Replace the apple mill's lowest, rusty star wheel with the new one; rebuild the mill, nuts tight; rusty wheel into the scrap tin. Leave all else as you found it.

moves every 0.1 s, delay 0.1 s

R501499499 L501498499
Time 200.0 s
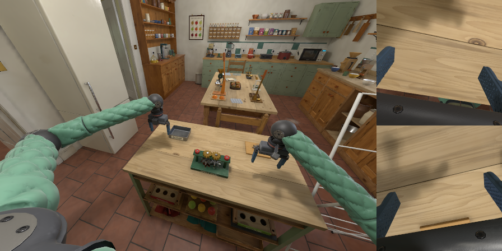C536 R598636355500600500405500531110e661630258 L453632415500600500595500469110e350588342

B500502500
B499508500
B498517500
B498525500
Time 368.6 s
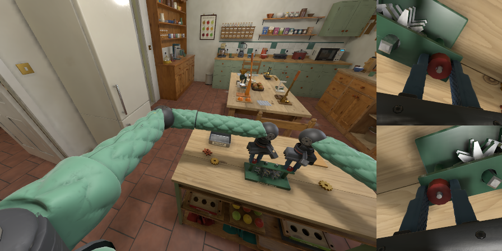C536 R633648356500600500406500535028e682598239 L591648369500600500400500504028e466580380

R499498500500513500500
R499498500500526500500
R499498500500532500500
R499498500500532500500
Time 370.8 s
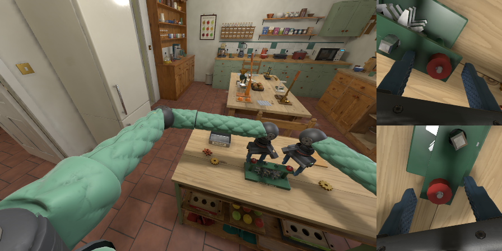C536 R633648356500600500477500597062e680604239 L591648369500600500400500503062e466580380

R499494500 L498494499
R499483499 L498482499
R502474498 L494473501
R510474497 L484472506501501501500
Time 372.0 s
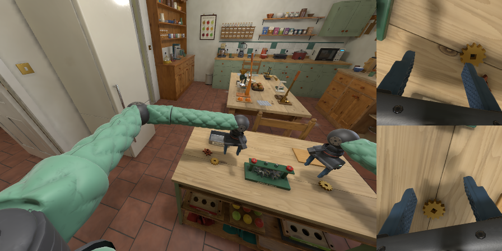C536 R664648351500600500484500599062e685595224 L557648383499600500401499513062e429579382

R540523493501504500500 L461532515500504500500
R539525492500504499500 L471531510
R536524493500503499500 L483524506500502500500
R527521495 L493511502
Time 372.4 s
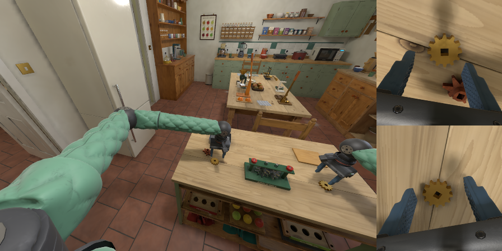C536 R682659348500600500489500599062e686595220 L543662388499600500401499517062e418584379

R518515496500501500500
R507505498
hold
hold
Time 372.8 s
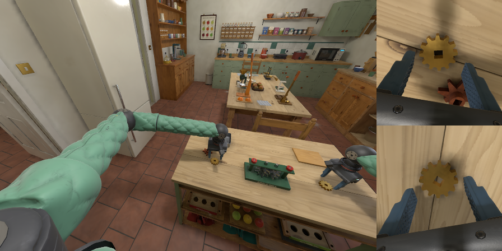C536 R689665347499600500491500600062e685596220 L541664389499600500402499518062e417584379

hold
L499499500
L500499500
L500499499
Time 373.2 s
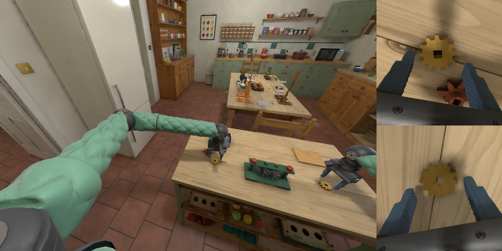C536 R689664347499600500491500600062e685596220 L542664389499600500402499518062e418584379

hold
hold
L499508499500499500508
L499517499
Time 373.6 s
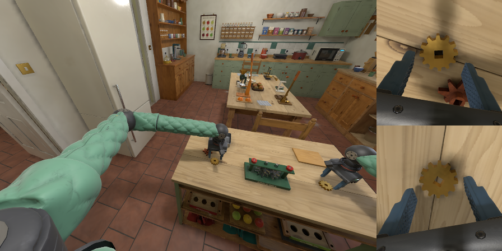C536 R689664347499600500491500600062e685596220 L542664389499600500402499517062e418585379

L499521499
L499518500
L499511499
L499503499501500499500
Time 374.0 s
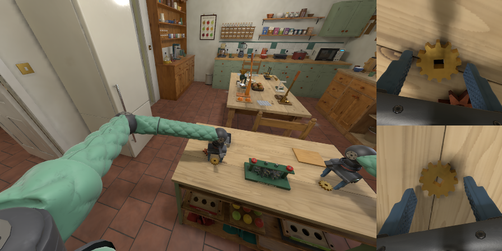C536 R689664347499600500491500600062e685596220 L542673389499600500401499517070e419589378

hold
hold
hold
hold
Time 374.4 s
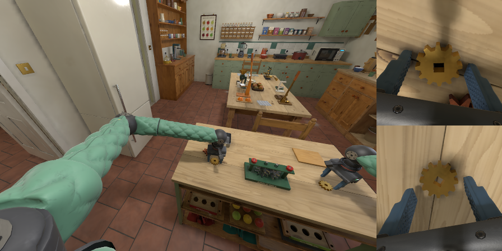C536 R689664347499600500491500600062e685596220 L542673389500600500401500517070e418589378

L499499499500500500460
L499499499500500500460
L499499499500500500460
R499498499 L499498500500500500460
L499498500500500500490e506500501
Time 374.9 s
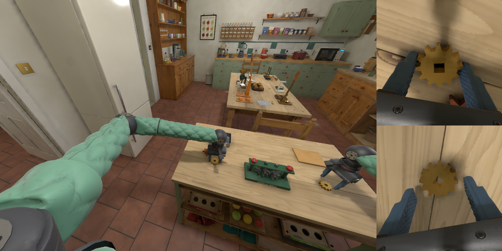C536 R689664347499600500491500600062e685596220 L542673389500600500401500517055e419590378

L499498500500500500490e506500501
L500491499500495500490e507497502
L503477498500488500500
L510464495500483500500
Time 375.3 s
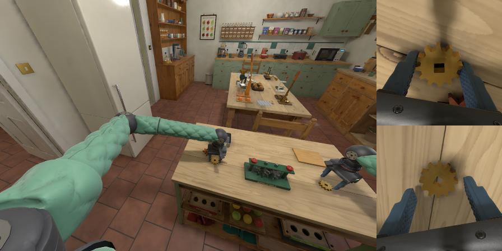C536 R689664347499600500491500600062e685596220 L542669388499600500400499508055e419587379

L520456491500481500500
L529455487500480500500
L536460485500480500500
L541466483500480500500e544493505
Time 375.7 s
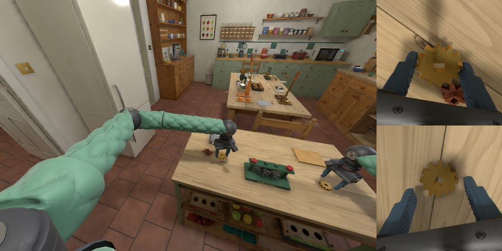C536 R689664347499600500491500600062e685596220 L555652384499600500402499479055e429583381

L544471483500481500500e548495503
L546473481500481499500e551497501
L547477481500480499500e552497499
L547481481500480500500
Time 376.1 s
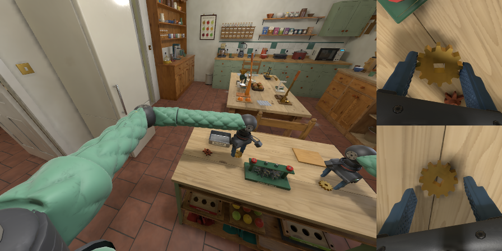C536 R688664347499600500491500600062e685596220 L574641376500600500413500451055e448580382

L548483480500481500500
L550488479501481500500
L550493480501481499500
L543500482500481499500
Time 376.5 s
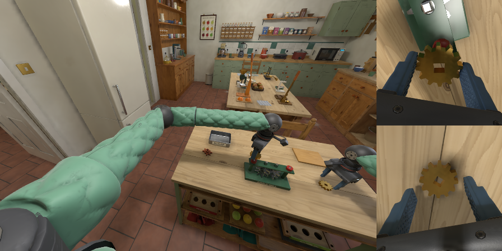C536 R688664347499600500491500600062e684596220 L599637367499600500433500426055e470580379

L532508486500480499500e540511487
L517509492500485499500e525508491
L506504496500493499500
hold
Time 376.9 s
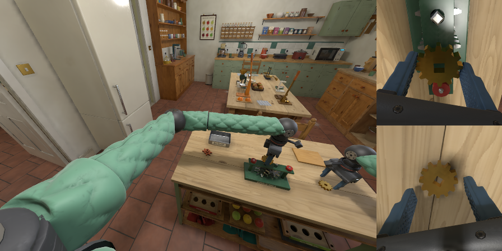C536 R688665347499600500491500600062e684596220 L606640364500600500447500415055e479583376

L498498500500500500500
hold
R500503499500501499508 L499499499
R500512499 L499503499500499500500
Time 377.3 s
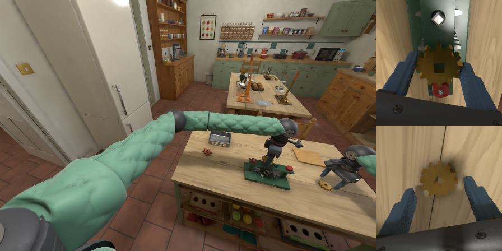C536 R688665347500600500491500600063e684596220 L606640364500600500447500415055e479583376

R499517499 L499506499
R499518499 L499509499
R499513499 L499510499
R499505499 L498512499
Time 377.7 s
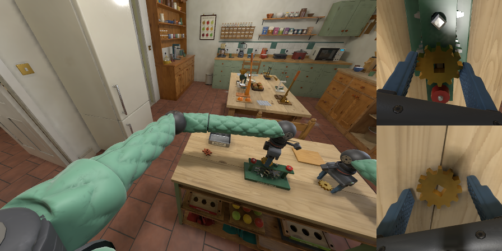C536 R688673347500600500491500600070e683599221 L606644364499600500448499415055e479585375

L499511499
L499503500
hold
hold
hold
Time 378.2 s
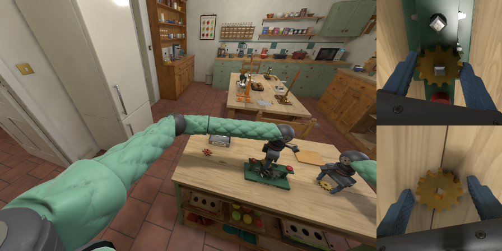C536 R688673347500600500491500600070e683599221 L606648364500600500448500415055e479587375

R499498500500500500460 L499499499501500500515
R499498500500500500460
R499498499501500500460
R499498499501500500460
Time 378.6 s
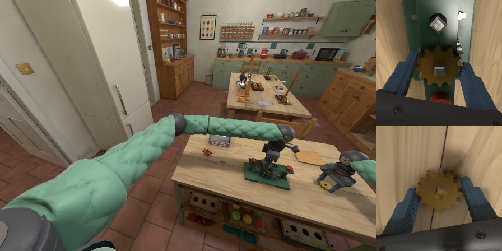C536 R688673347500600500491500600055e683599221 L606648364500600500448500415055e480587375

R499498499500500500490
R499498500500500500490
R499498500500500500490
hold
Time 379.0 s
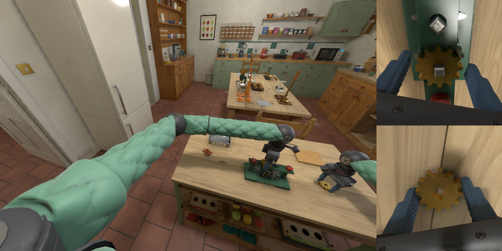C536 R688673347500600500491500600055e683599221 L606648364500600500448500415070e480587375

R496490500 L498491500
R492477500500502500500 L498480500
R483464502500505499500 L493473502
R471457505500506500500 L483474508
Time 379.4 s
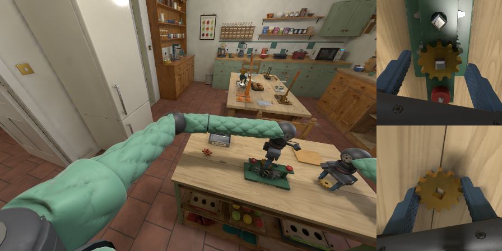C536 R685666347500600500495500600055e684597220 L605642365500600500448500415070e478584376

R461456507500507500500 L471481517e479491508
R456461508500507500500e499500517 L461491523e469496509
R453466509500507500500 L456500526e463500508
R451469509500507500500 L456505526
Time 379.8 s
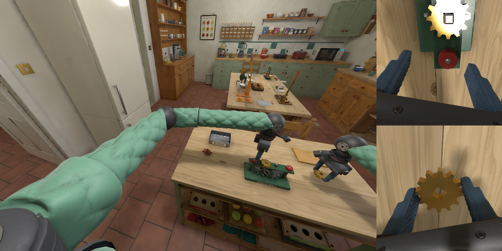C536 R668649351501600500505500600055e685595225 L590637374500600500448500415070e464581380

R448472509500508501500 L455508527
R448475509500508501500 L456509526
R447477510500507500500 L456510526
R446480510500507500500 L456512526e464505500
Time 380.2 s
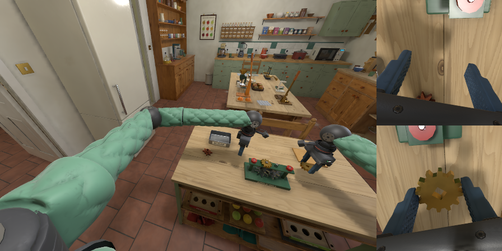C536 R645639355500600501517499599055e682599235 L572642386500600501448500415070e445583382

R445486510500507500500 L457514525e466505499
R443490510500507500500 L456515525e467505498
R451500509500506500500 L457516525
R466510506500505500500 L457516526
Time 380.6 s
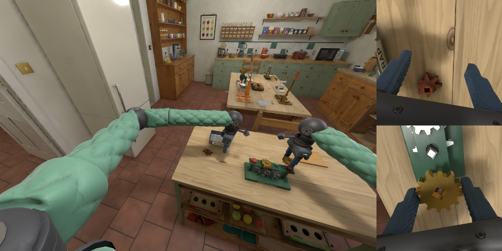C536 R624636359501600500527499596055e677605247 L554649396500600500448500415070e428584380

R481513502500503500500 L458518525
R492507500 L459519524
L464519520e479506495
L472518515
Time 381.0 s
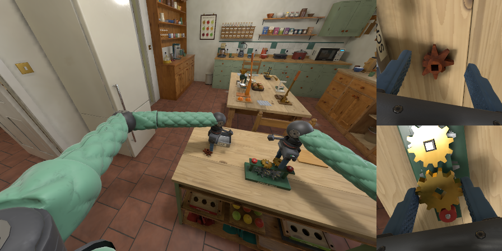C536 R619640360501600500529500596055e675609249 L537657407500600500448500415070e415586378

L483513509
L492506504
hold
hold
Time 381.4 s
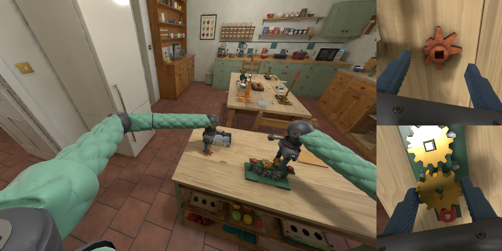C536 R619640360501600500529500596055e675609249 L533661409500600500448500415070e412587377

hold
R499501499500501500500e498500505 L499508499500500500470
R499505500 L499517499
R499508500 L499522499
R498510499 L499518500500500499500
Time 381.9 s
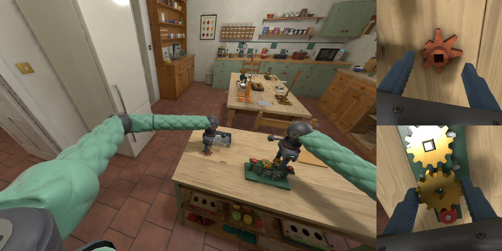C536 R619642360500600500530500595055e675609249 L533666409499600500448500415041e413590376

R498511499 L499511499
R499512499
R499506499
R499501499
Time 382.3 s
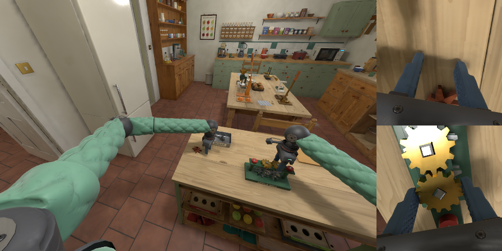C536 R619648360500600500530500595055e675611248 L533671409500600500448500415040e413592376

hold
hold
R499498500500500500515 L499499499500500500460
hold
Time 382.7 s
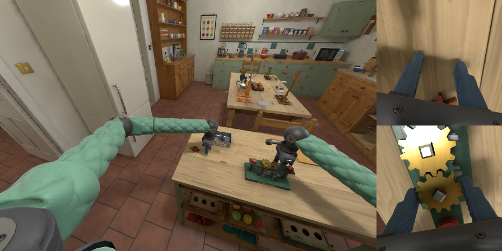C536 R619648360500600500530500595055e675611248 L533671409500600500448500415040e413592376

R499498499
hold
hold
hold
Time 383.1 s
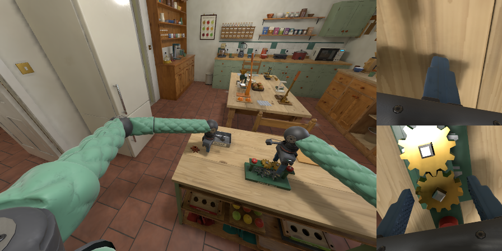C536 R619648360500600500530500595070e675611248 L533671409500600500448500415000e413592376

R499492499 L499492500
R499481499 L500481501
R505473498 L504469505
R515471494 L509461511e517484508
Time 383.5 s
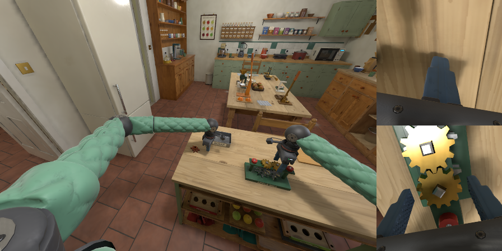C536 R619643360500600500530500595070e676609248 L534666410500600500448500415000e413589376

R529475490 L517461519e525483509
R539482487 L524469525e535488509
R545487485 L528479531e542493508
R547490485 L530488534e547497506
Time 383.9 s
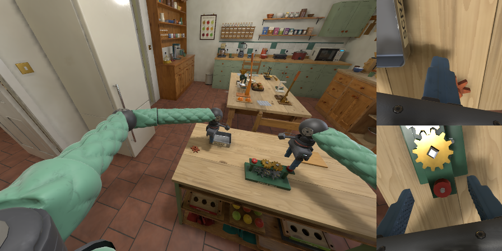C536 R634634356500600500530500595070e682601239 L542652419500600500448500415000e424582380

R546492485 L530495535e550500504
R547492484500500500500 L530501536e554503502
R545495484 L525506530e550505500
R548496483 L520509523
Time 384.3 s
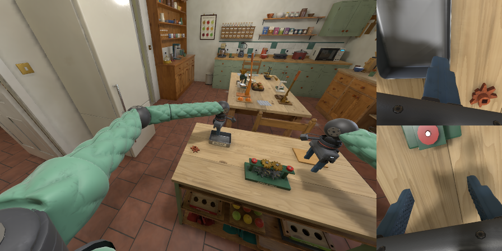C536 R654631349500600500530500596070e685593226 L555651435500600499448499415000e442582381

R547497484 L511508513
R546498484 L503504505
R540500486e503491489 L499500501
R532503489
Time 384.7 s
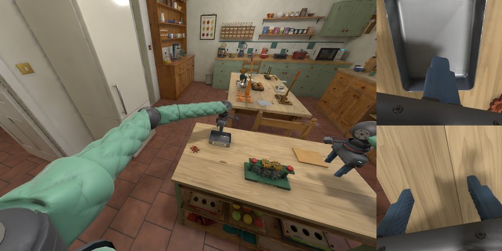C536 R674631343500600500530500595070e687587216 L559654440500600500448500415000e447583381

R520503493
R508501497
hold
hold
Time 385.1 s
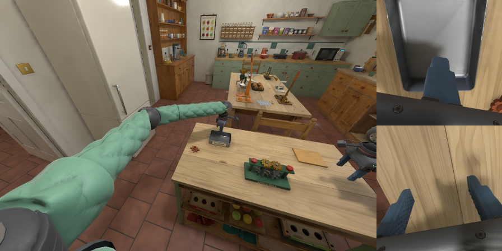C536 R682633341500600500530500595070e688586214 L560654440500600500448500415000e447583381

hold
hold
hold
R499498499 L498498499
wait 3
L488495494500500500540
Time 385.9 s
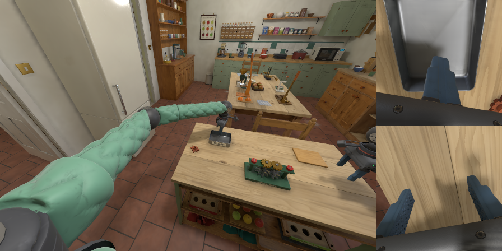C536 R682633341500600500530500595070e688586214 L559654440500600500448500415000e447583381

L476493488
L463495482
L456498477
L453499477e457502496
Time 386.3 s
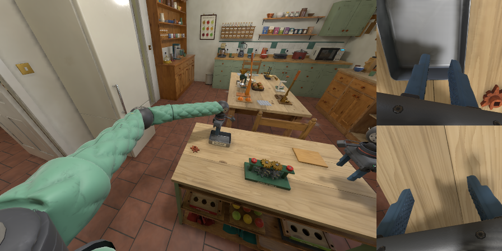C536 R681633341500600500530500595070e688586214 L548652434500600500448500415040e430583381

L453500477e458499495
L453502476
L453503476
L454504477
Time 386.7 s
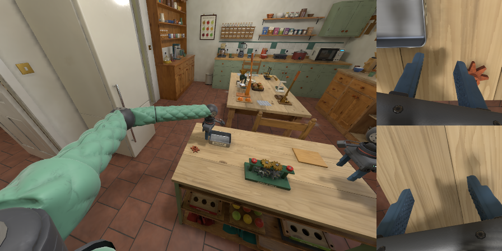C536 R682633341500600500530500595070e688586214 L529653424500600501448501415040e408583377

L455505477
L462507481
L474507487
L486505493
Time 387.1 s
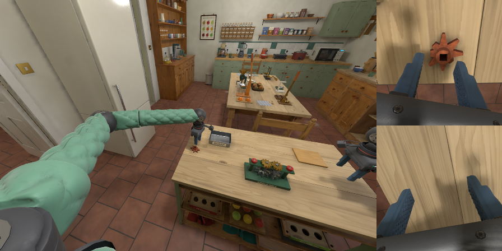C536 R682633341500600500530500595070e689586214 L512656416500600500448500415040e393584372

L495501497
hold
hold
L500515504
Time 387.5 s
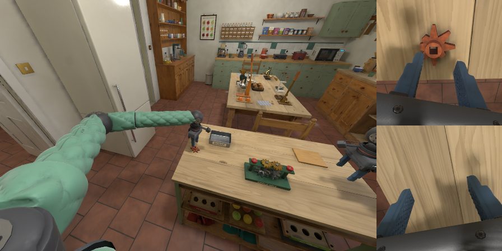C536 R682633341500600500530500595070e688586214 L510657415500600500448500415040e391584372

L501531507e516513503
L501533505
L500522502
L499511499
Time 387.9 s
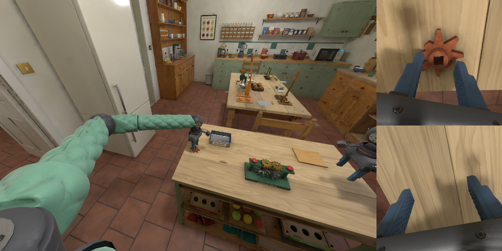C536 R682633341500600500530500595070e689586214 L511669417500600500448500415040e395589372

hold
L499498499
hold
hold
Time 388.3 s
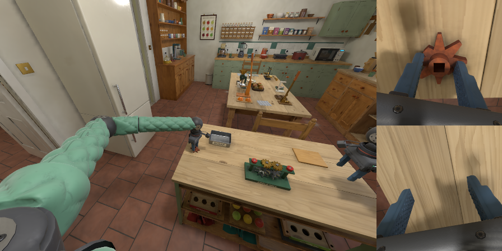C536 R682633341500600500530500595070e689586214 L511671417500600500448500415040e395589372

hold
L499499500
L500499500
hold
hold
